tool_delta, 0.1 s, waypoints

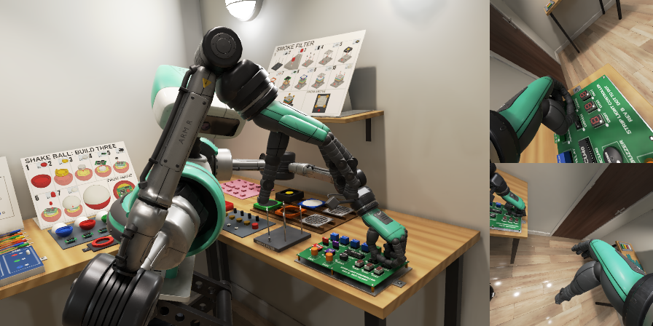R 71 159 501, 0 100 -1, 100 0 7, 96, tips 15 -12 123, 21 106 124, 4 106 125, -13 107 122, -28 104 102. L 303 463 812, 1 100 -2, -64 2 77, 0, tips 17 -40 103, 20 -52 104, 7 -43 69, -10 -40 62, -21 -40 55. Base. Camera 486, -2 21 98, 100 9 0

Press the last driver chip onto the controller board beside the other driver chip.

R500502501500501500500 L499501509497501500500t500499500i499501501m500500497r500500497l500500500 B500500500
